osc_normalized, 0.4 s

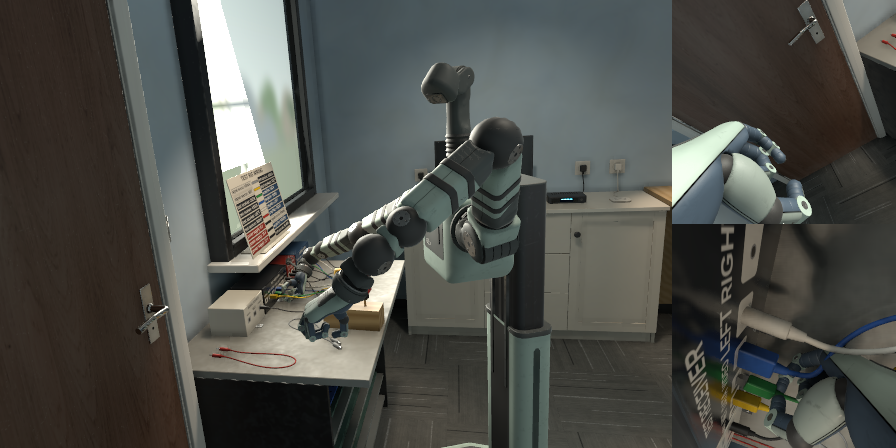R 540 -510 44, 78 62 -2, -14 15 -98, 0, tips 14 31 90, 19 45 91, 6 38 53, -8 36 47. L 477 381 306, -3 -17 -99, -99 16 0, 13, tips 14 -21 91, 14 -58 92, 6 -37 62, -8 -34 56. Base. Camera 552 1208 739, -13 -96 -25, -98 16 -8

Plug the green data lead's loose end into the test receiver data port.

[-0.036, 0.019, -0.003, 0.000, 0.000, 0.000, 1.00, 0.000, 0.000, 0.000, 0.000, 0.000, 0.000, 0.000, 0.000, 0.000, 0.000, 0.000, 0.000, 0.003, 0.002, -0.002, 0.000, 0.000, 0.000, 0.65, 0.000, 0.000, 0.000, 0.000, 0.000, 0.000, 0.000, 0.000, 0.000, 0.000, 0.000, 0.000, 0.000, 0.000, 0.000]
